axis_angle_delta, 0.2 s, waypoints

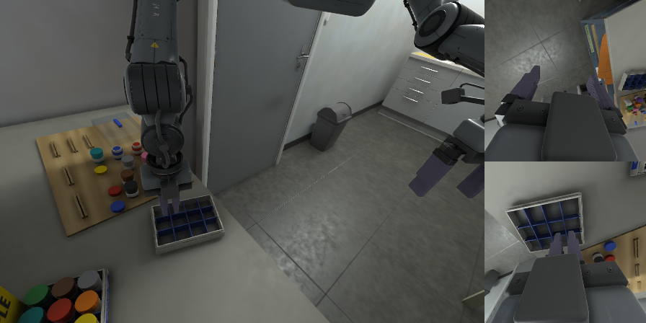R 527 -424 86, 0 0 -100, 29 -96 0, 14. L 637 75 291, 0 0 -100, 0 -100 0, 94. Base. Camera 876 -345 527, -76 16 -63, 9 99 14

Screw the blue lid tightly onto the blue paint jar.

right position: -0.1 0.1 1.2; rotation: -0.64 0.70 -0.31 0.1
left position: 0.0 0.0 1.3; rotation: 0.63 0.66 -0.41 0.1
base: 0.0 0.0 0.0
